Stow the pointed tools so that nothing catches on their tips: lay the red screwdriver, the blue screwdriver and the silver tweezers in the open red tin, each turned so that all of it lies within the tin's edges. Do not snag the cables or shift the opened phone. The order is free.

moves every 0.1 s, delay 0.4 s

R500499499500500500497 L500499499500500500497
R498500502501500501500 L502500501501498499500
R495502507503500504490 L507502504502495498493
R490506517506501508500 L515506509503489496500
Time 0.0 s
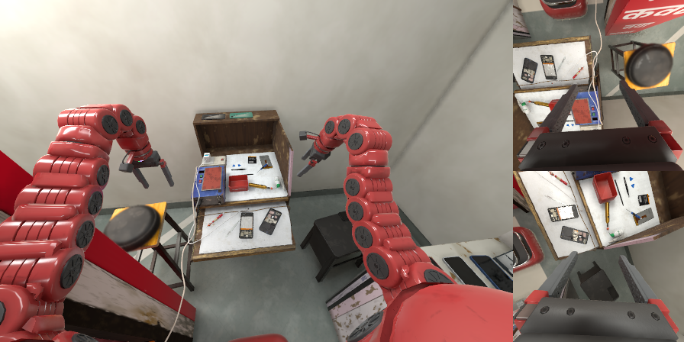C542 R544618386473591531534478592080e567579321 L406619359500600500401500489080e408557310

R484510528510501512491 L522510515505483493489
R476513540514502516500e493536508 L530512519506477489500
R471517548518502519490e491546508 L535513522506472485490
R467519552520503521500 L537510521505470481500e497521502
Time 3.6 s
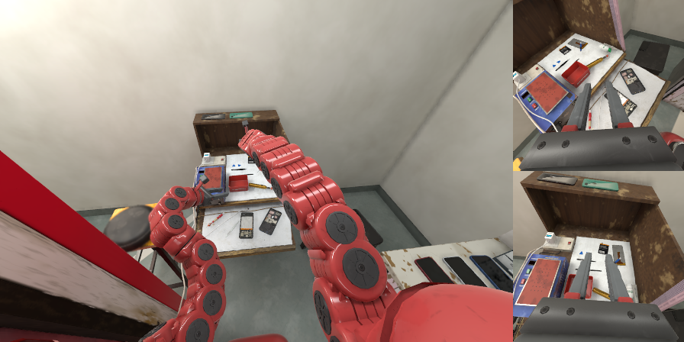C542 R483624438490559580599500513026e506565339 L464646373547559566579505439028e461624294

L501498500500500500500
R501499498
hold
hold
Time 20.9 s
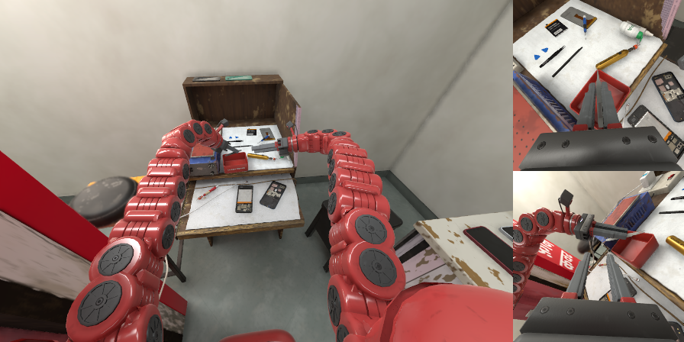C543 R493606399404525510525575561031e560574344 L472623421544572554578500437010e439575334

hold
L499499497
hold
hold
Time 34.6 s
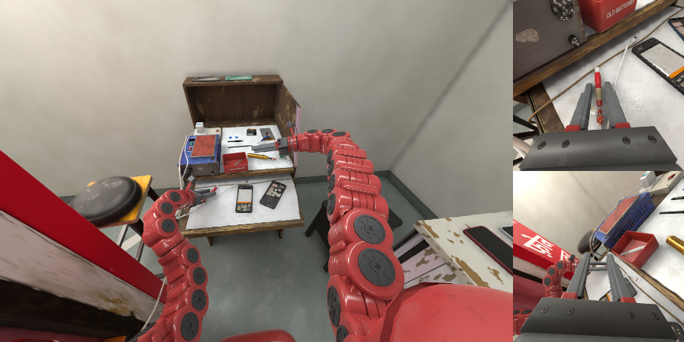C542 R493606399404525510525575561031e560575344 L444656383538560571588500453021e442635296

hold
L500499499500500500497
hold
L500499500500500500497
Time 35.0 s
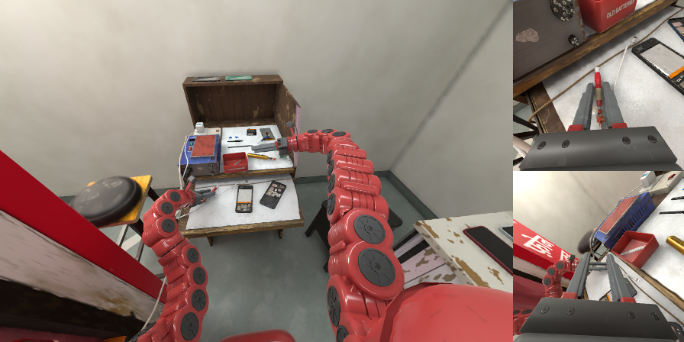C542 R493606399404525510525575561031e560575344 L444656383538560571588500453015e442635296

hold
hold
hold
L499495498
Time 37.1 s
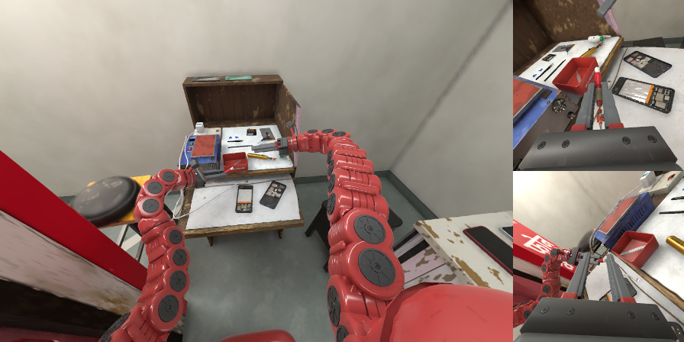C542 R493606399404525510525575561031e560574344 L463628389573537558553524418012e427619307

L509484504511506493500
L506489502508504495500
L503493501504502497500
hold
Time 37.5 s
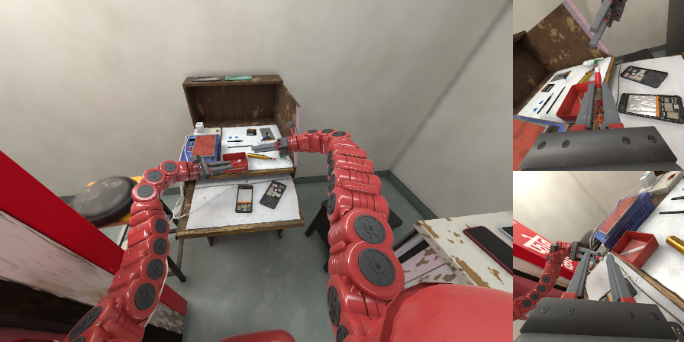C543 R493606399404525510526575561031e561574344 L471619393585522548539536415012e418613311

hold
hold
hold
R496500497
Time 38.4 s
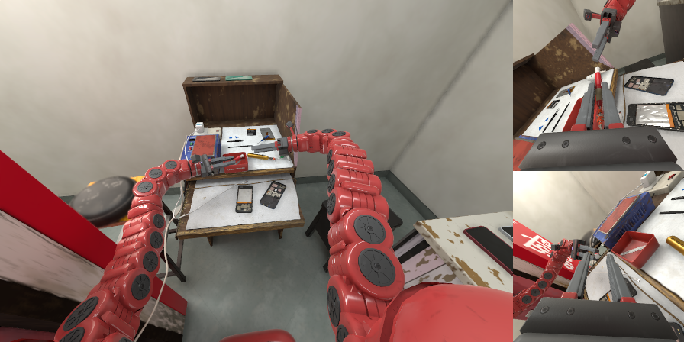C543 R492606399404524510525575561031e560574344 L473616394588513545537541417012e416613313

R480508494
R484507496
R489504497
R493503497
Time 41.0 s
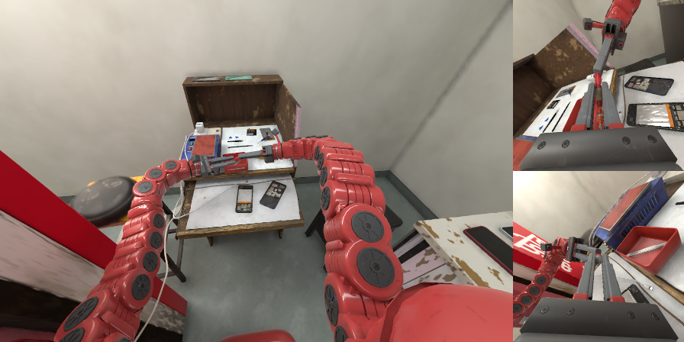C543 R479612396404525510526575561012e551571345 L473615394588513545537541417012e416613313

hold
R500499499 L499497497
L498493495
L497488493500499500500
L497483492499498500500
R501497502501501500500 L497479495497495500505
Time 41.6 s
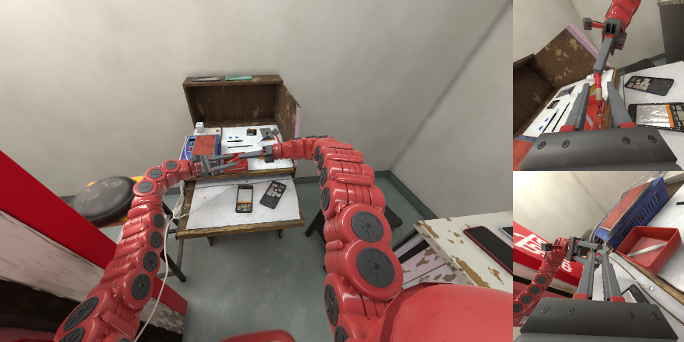C543 R479612395404525510526575561012e551571345 L473615394588513545537541417032e416613313

R502496508502502499500 L497476501495491500500
R504493519504504497500 L499475509493487500511
R506490531507507495500 L501474517491484501500
R509487543511511493500 L503475523489482501505e527482507
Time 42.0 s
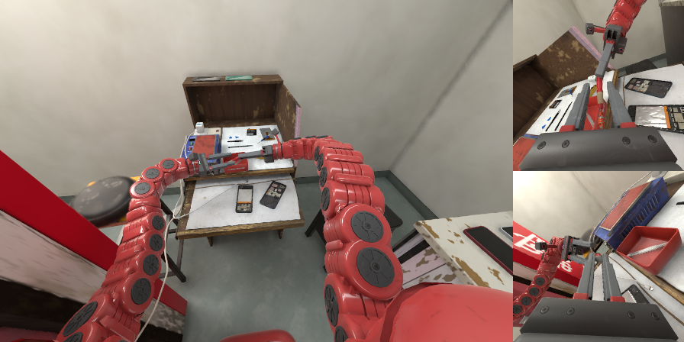C543 R479612396404525510526575561012e551571345 L471610392587514548539540417032e417613311

R512486553515516491500 L502474527488481501500e526479512
R515486561518519488500 L502473530488481500500
R516487564521522487500 L502471533487482499500
R516488563522523486500 L501469535486483498500e501451521
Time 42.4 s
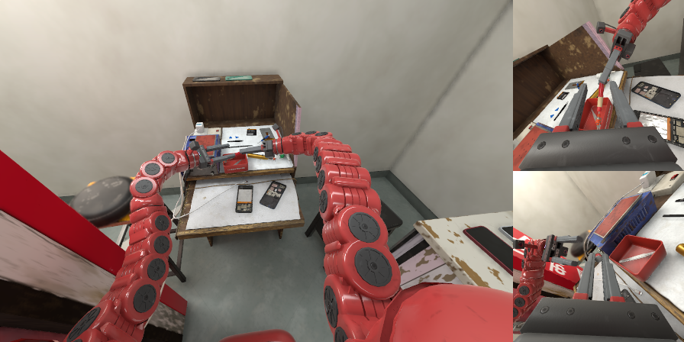C542 R480609406406529519534568564012e550573346 L471602397576521561554531422048e425607311

R519490561523525486500e484497500 L500469537485484498500e500445528
R522489557523526486500e487507498 L498467537486486497500e499440529
R525486551522526487500e487513496 L498467534487489496500e498434527
R526480543522527488500e483512494 L495471528490491496500e500439520
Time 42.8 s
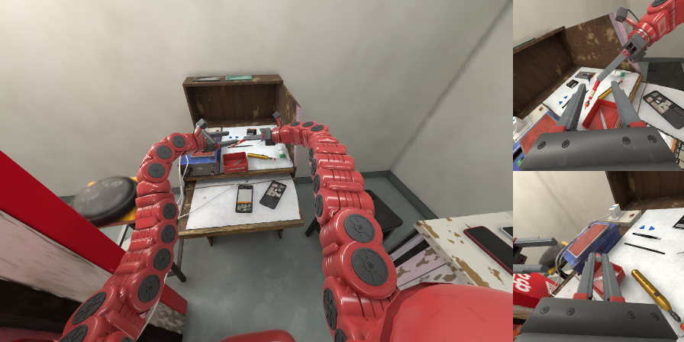C543 R486605428419535547559546567012e546572346 L472592409562532571570518431048e430594317

R527476535521528488500e479506494 L494477520493494496500e503453514
R528476527518528488500 L496485511496496497500
R526477520515526489500 L498490505
R522481513512521490500
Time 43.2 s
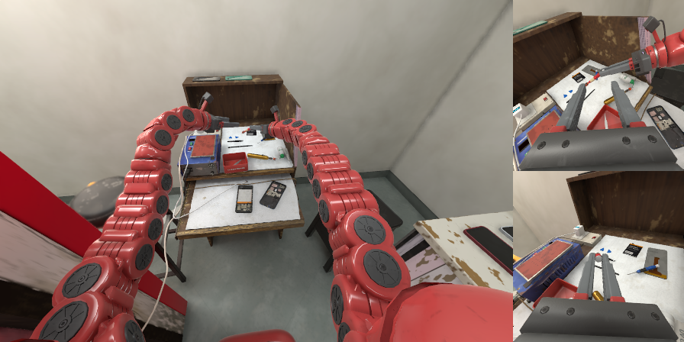C543 R493601447444529577583517554012e541574345 L471582422553542573580504440048e429572326

R515485508509516493500
R511489503506510495500
R506494500503506498500 L500499498
hold
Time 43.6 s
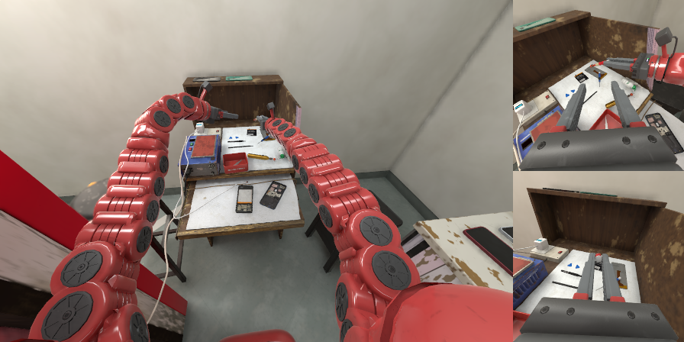C543 R503594456474518595596497527012e533573343 L470579425552544573581500442048e430565328

hold
R501499498
hold
R501500498e499504502 L501500499e502502502
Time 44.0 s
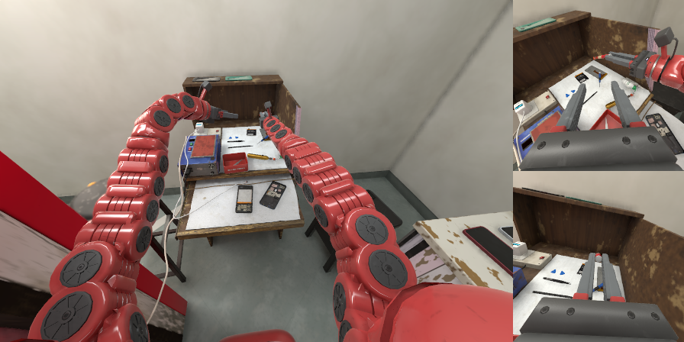C543 R505591458483513598598492518012e529572343 L470579425552544574582500442048e430565328

R500505498e498508502 L501505499e502506502
R500513498e498516502 L501513499e502514502
R500521498e498524502 L499521499e500520501
R500527498e499531501 L500528498e500527501
R500530498e500535501 L500531498e500531501
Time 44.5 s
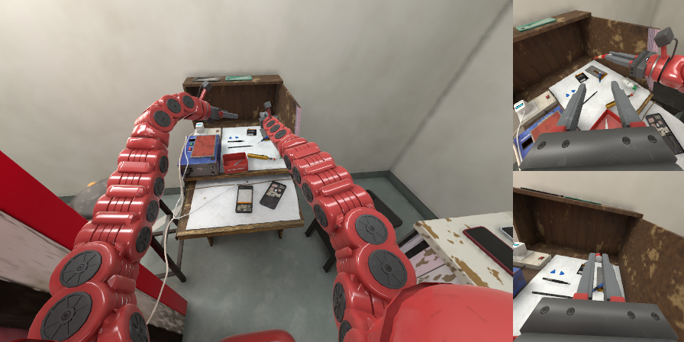C543 R505591458483513598598492518012e529572343 L470578425552544573582500442048e430566328

R501527498e500533502 L500528498e501530502
R501524499e499529502 L501525498e501525502
R501522498e499526502 L501522498e501522502
R500517498e498521501 L501518498e501518501
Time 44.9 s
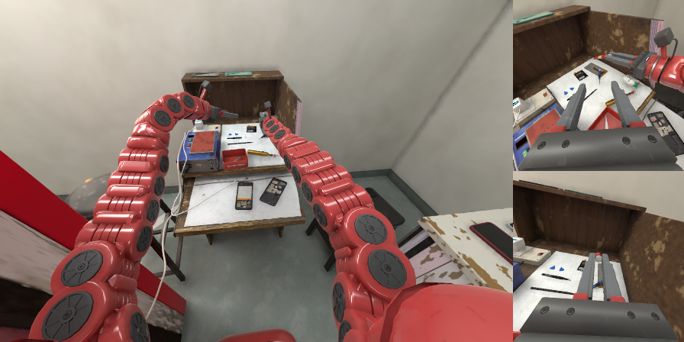C543 R505592458483514598598492518012e529574343 L470579426552544574582500442048e430567328

R500518498e499522501 L500519499e501520502
R500520498e498524501 L501521499e501522502
R500523498e499527501 L500523499e501523502
R500523498e499527501 L500523499e501523501
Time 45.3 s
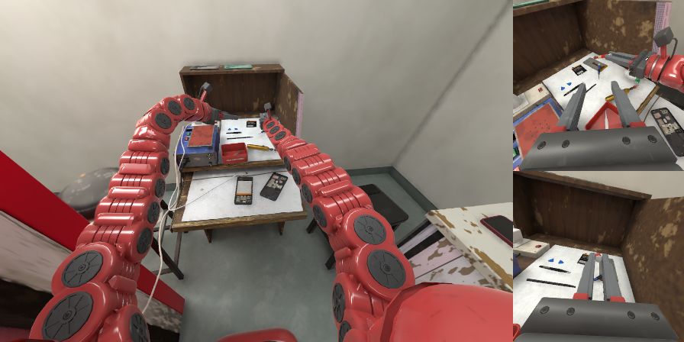C543 R505593458483514598598492518012e529575343 L470581425552544574582500442048e430568328

R501519498e499524501 L500520498e501520502
R501513498e499518502 L500514498e501515501
hold
R500500498
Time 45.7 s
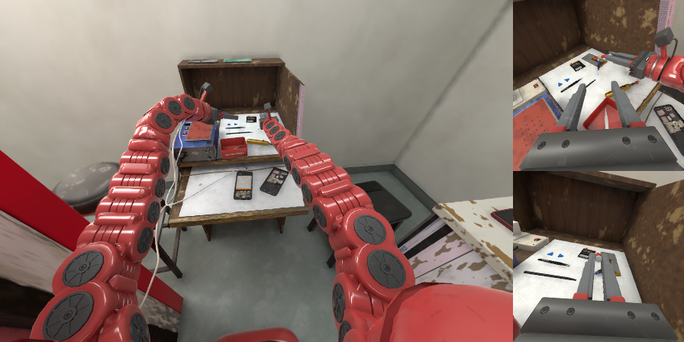C543 R505593458483514598598492518012e529574343 L470580426552544573582500442048e430567328

R500499498
hold
hold
hold
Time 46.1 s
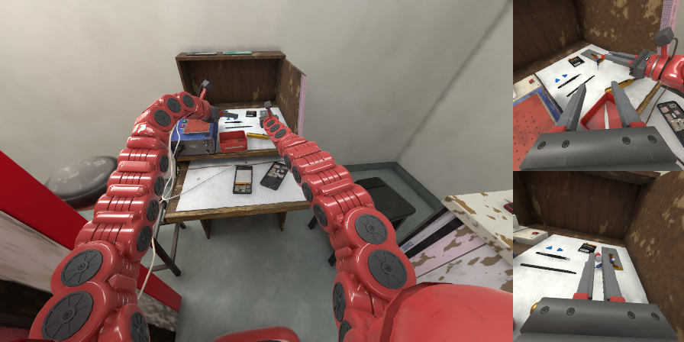C543 R505591458483513598598492518012e529572343 L470578425552544573582500442048e430565328

R499503502
R498509506
R497516508500499499500
R499519506500500499500
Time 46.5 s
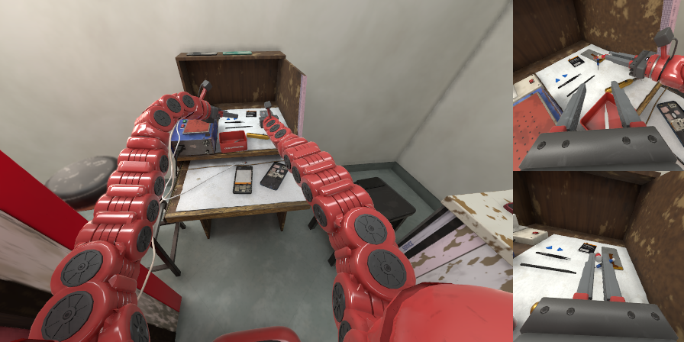C543 R505591458483514598598492518012e529572343 L470579426552544573582500442048e430565328

R503517502
R506512499500501500500
R511506498500502500500
R513501498500502500500 L500499498
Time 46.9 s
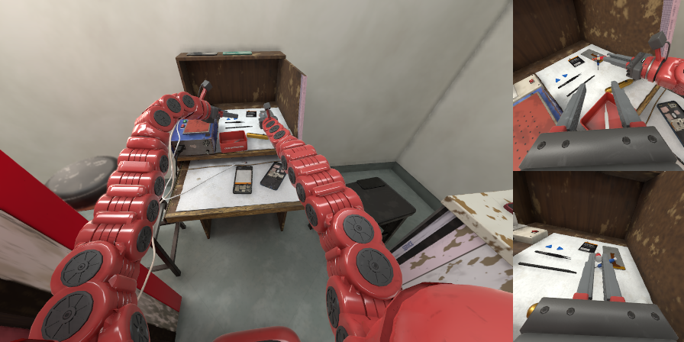C543 R505595461483514597598492519012e526578345 L470579426552544573582500442048e430565328

R515497498e499508500
R516497495500502500500
R514499490500502500500
R512499487501503500500 L500499499
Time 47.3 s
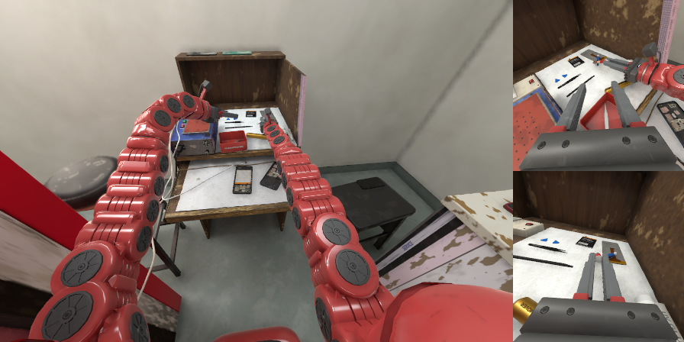C543 R507600462484514598598491517012e525583345 L470578425552544573582500442048e430565328

R509499487
R508499490 L500499499
R505492494500501500500
R500486497
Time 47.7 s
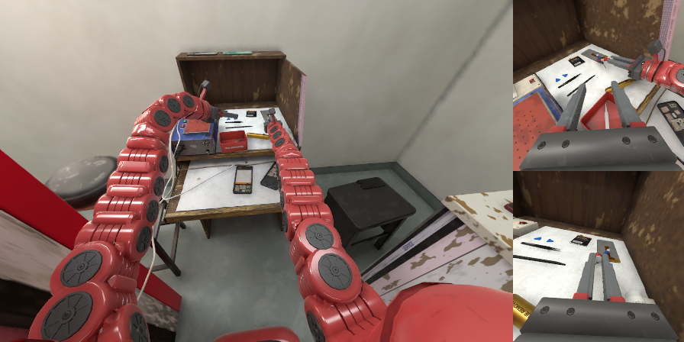C543 R513599461486514598598491515012e523587342 L471579425552544573582500442048e430565328

R491480499500499500500
R484478500500498500500
R481481500
R482486499500498500500
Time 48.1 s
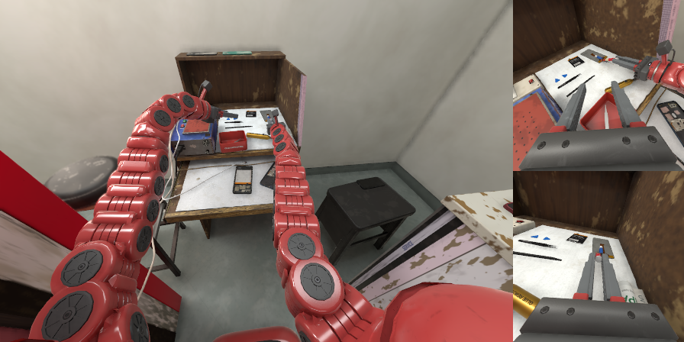C543 R515599458487514598599491514012e521587340 L470579426552544573582500442048e430565328

R488491498500498500500
hold
R500498498
L500498498
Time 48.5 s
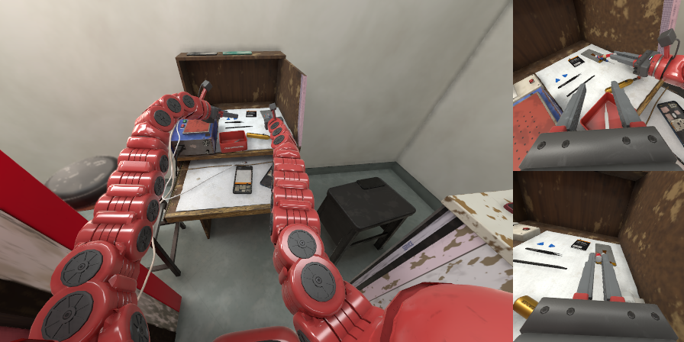C543 R510592458486514598598491516012e519580341 L470579426552544574582500442048e430565328

hold
hold
hold
R505500493499502500500 L501499499
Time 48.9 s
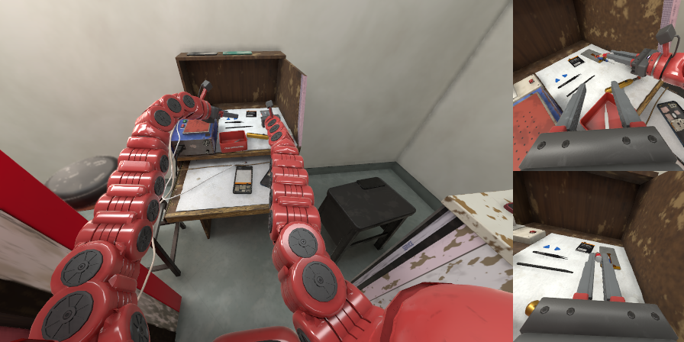C543 R508591458484514598598491517012e518579341 L471579426552544573582500442048e430565328

R511503486497505500500
R516507479496507500500
R518511476495509500500
R515515481496507500500 L500499498
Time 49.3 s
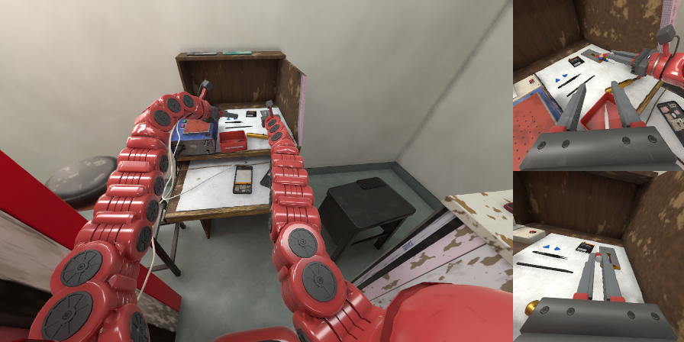C543 R508591458485515598598491517012e518579340 L470578426552544573582500442048e430565328

R510518488497505500500
R511513495498505500500 L500499499
R514506497499505500500
R518501498500506500500
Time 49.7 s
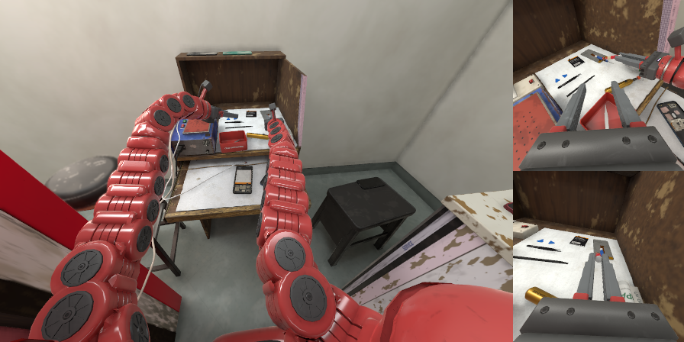C542 R514595451493519598599492509012e515576334 L471578426552544573582500442048e430565328

R519499499500506500500
R519499501500506500500
R518498503500505500500
R514497503
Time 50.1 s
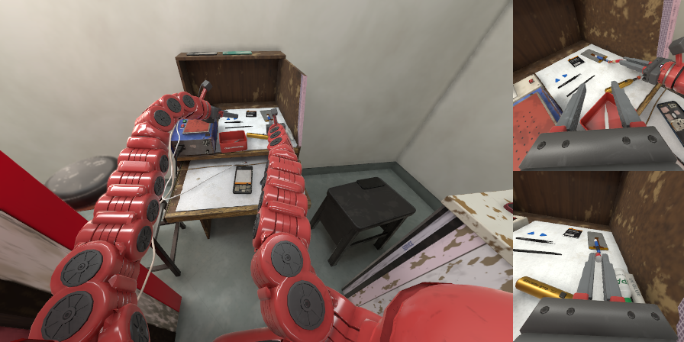C543 R519598449499521598600492503012e515576333 L470578426552544573582500442048e430565328

R509494503 L500499499
R503488502
R498482503500498500500
R495480512501494500500
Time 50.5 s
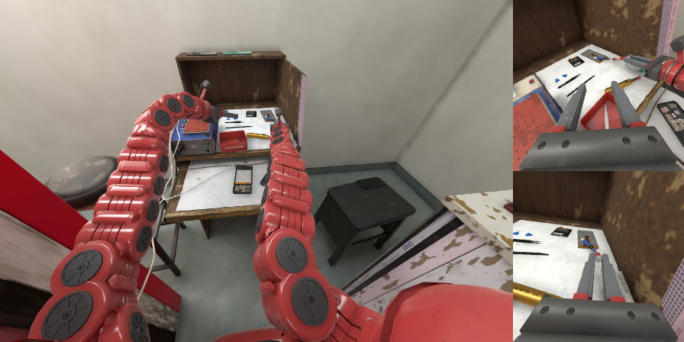C543 R525598451505521598600492496012e517574334 L471578426552544573582500442048e430565328

R494482522502490500500
R496489525501489500500
R495495521501490501500
R497499511
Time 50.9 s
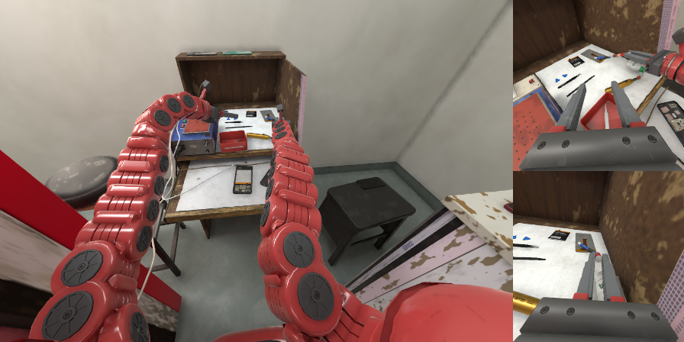C542 R525593453503520598600491498012e520569336 L470578426552544573582500442048e430565328

L500498498
R499500499500498500500
R500498498
L501499498
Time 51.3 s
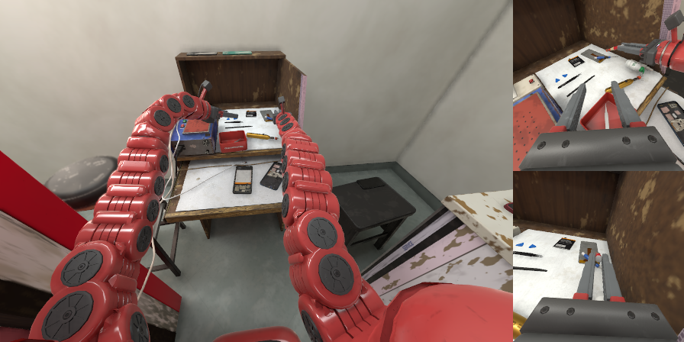C543 R523590461493519598599492509012e528569344 L470579426552544574582500442048e430565328

R501498497
L499499498
hold
R501499497501501500500
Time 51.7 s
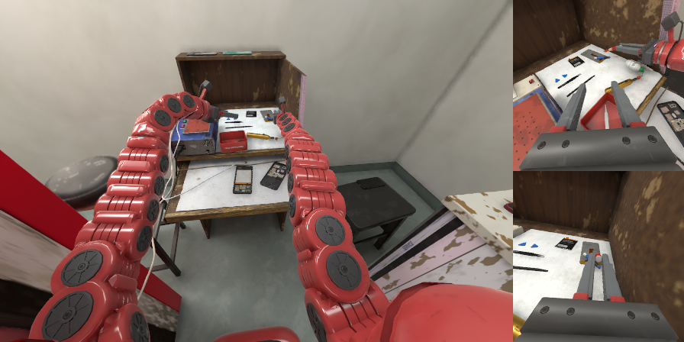C543 R523591462491519598599492511012e529570345 L471578426552544573582500442048e430565328

R503503500
R504509502501501500500
R504514502
R500517500e504528503 L501499499e502499501
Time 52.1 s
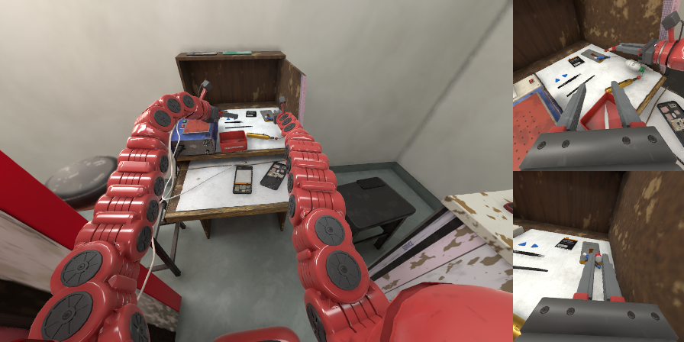C543 R523591462491519598599492511012e529570345 L470579425552544573582500442048e430565328

R494512499500499500500e498532502
R492506498e497529501 L500498499
R490501497500500500500e496517501
R491499496500499500500e497508500 L500498498
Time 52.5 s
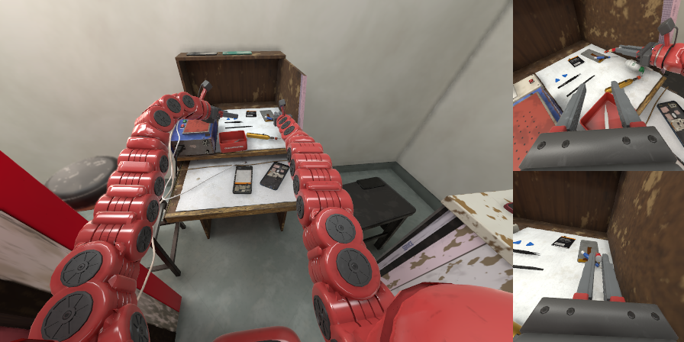C543 R523595463492518598599492510012e531575346 L470579425552544574582500442048e430565328

R488499495e494505500 L500498498
R488497494501498500500e490508498
R488498492e486513495
R491500490e487516494
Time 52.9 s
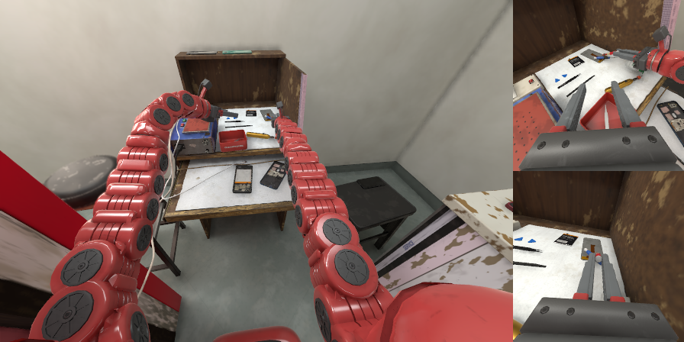C543 R520597463491519598599491511012e530581346 L470578426552544573582500442048e430564328

R492500489500499500500e490513493
R493497489
R494500488
R493498489500499500500
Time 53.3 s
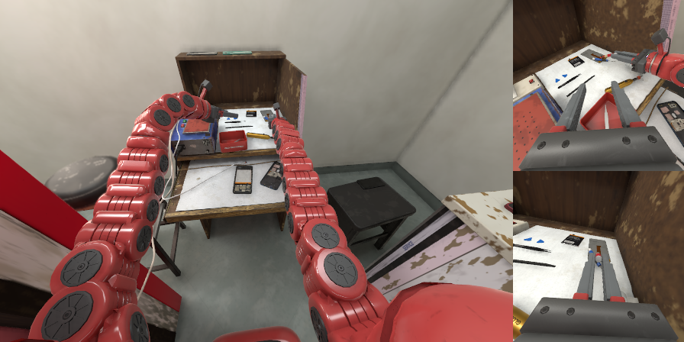C543 R516597461489519598599491513012e526587344 L471578426552544573582500442048e430565328

R494497490e495505494
R495498491e494501494
R498492495e495493497
R502486499e495481501
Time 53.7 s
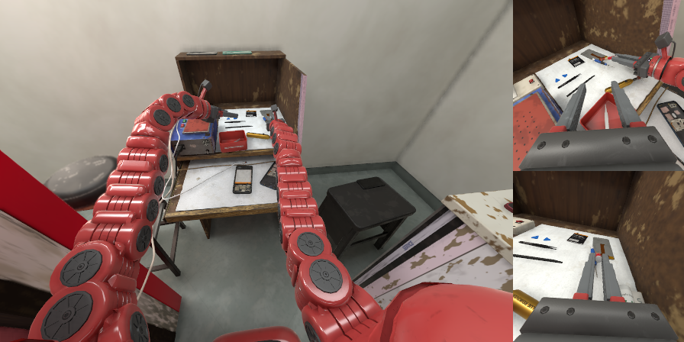C543 R514597457488519597599491514012e523592341 L470578426552544573582500442048e430564328

R511481502501501500500e500476503
R519481503501503500500e503474503
R523487503501503500500e507481504
R522492502501503500500
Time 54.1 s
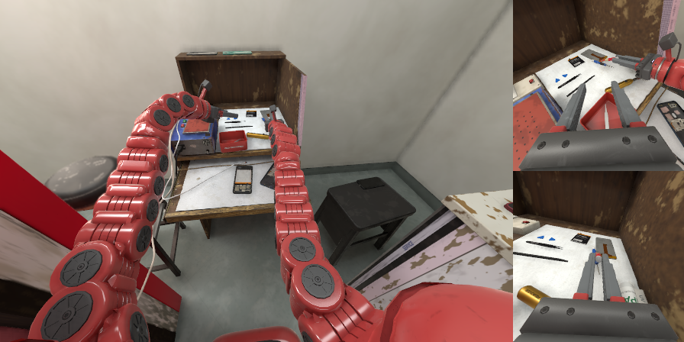C543 R512595456487519597599491515012e522591339 L470578426552544573582500442048e430565328

R514495500
R507497499
hold
hold
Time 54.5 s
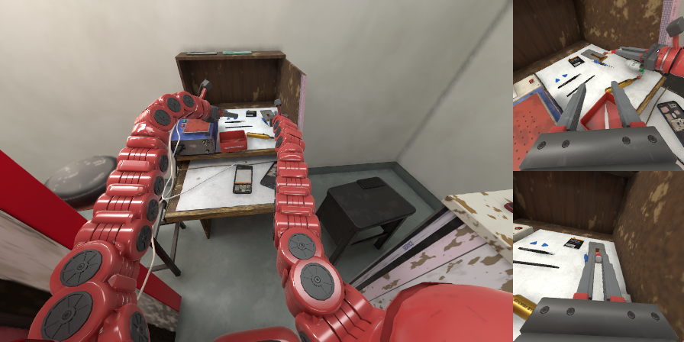C543 R519590457490517598599491512012e524584340 L470578426552544573582500442048e430564328

R496503502501500501500
R490509506502499501500
R484516510502498501500
R483519511502498500500
R484517508501498500500
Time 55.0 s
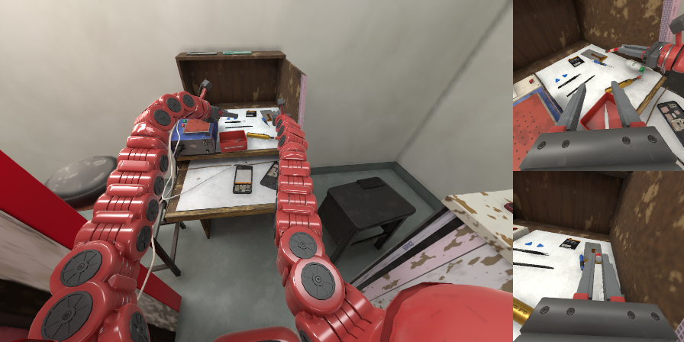C543 R521590457491517598599491511012e524584340 L470578426552544573582500442048e430565328

R486515503500498500500
R488508499500498500500
R487503497500497500500
R486498496
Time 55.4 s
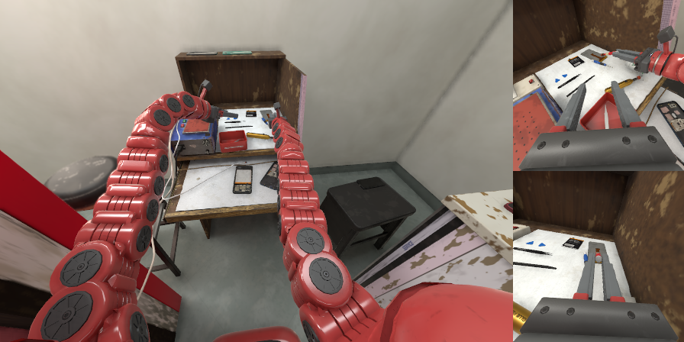C543 R516596461489515598599492512012e524585344 L470578426552544574582500442048e430565328

R486499494500497499500e494504498
R485499493500498500500e489509496
R485498493500498500500e489510496
R487496493e489506496 L500499498
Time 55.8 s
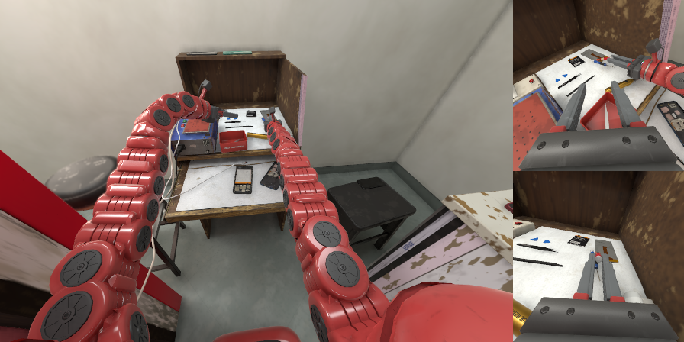C543 R511599462487515598599491515012e525583345 L470578426552544573582500442048e430565328

R492499493500499500500
R494500494
L500499499
hold
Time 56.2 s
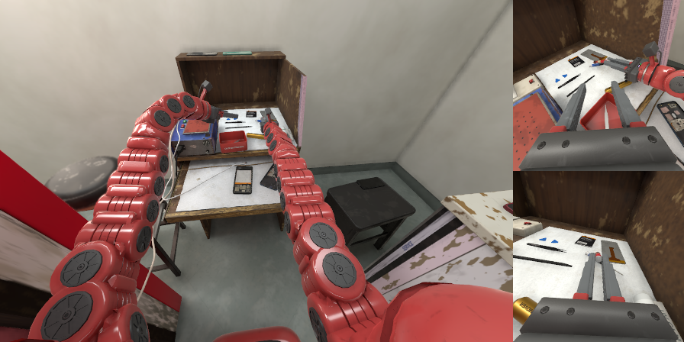C543 R505599461484515598598491517012e521586344 L471579426552544573582500442048e430565328

hold
hold
hold
hold
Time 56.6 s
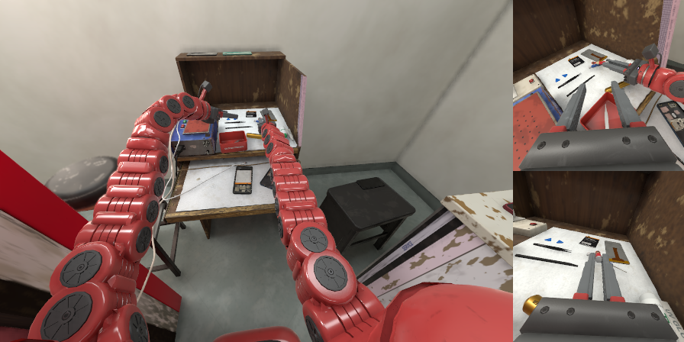C543 R503600460483515597598491518012e520588343 L470579426552544574582500442048e430565328

R501497497
hold
R501497497
hold
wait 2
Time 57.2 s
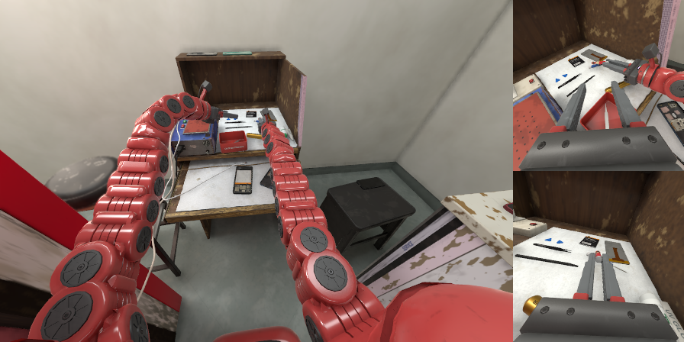C543 R504600460483515597598491518012e520588343 L470579426552544573582500442048e430565328

R501500499498500500500
R502501499496500500500
R502501497496499500500
R503502492496499500500
R502503488497500500500
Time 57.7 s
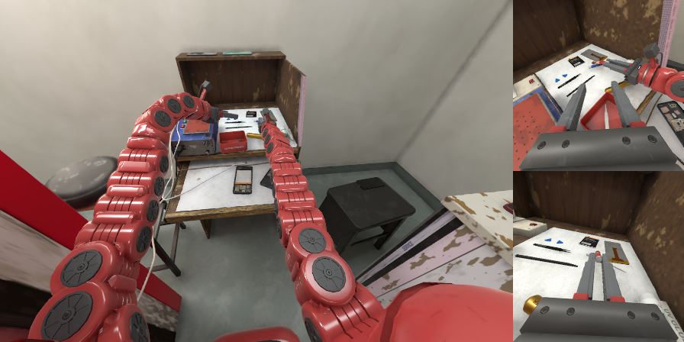C543 R504600460483516597598491518012e520588343 L470579426552544573582500442048e430565328

R501501486
R501499486
R502499486
R502499486e496508489
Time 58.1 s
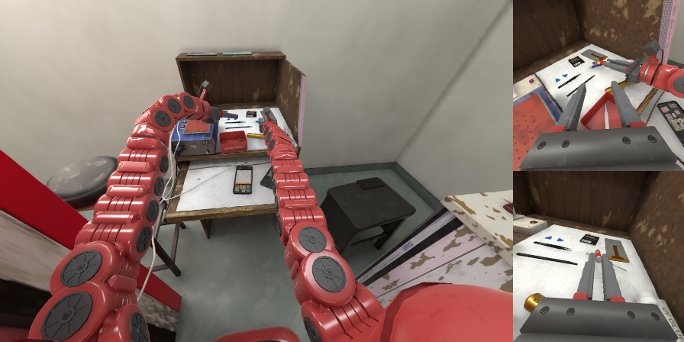C543 R504600458482520596598492520012e519587342 L470579426552544573582500442048e430565328

R502499487e497508491
R501498489499500500500e498503493
R501498491e499502495
hold
